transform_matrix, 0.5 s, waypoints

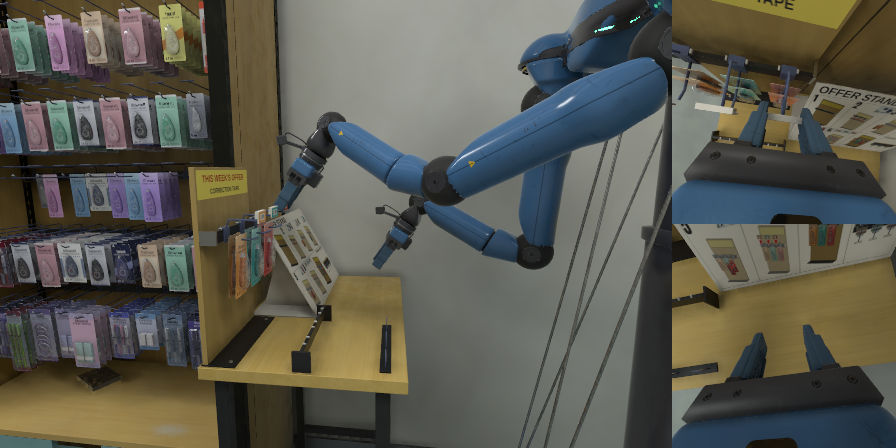R 495 -332 128, 57 -1 -82, 0 -100 1, 52. L 726 -116 328, 57 0 -82, -1 -100 -1, 44. Base. Camera 456 785 410, 15 -98 -14, -99 -15 -2
right matrix: 0.819 -0.003 0.573 0.495 0.001 -1.000 -0.006 -0.332 0.573 0.005 -0.819 0.128; gripper: 0.052
left matrix: 0.819 -0.007 0.574 0.726 -0.009 -1.000 0.000 -0.116 0.574 -0.006 -0.819 0.328; gripper: 0.044
base: 0.000 0.000 0.000

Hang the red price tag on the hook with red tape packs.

right matrix: 0.819 -0.003 0.573 0.495 0.001 -1.000 -0.006 -0.332 0.573 0.006 -0.819 0.128
left matrix: 0.818 -0.007 0.575 0.726 -0.010 -1.000 0.001 -0.117 0.575 -0.007 -0.818 0.321; gripper: 0.060
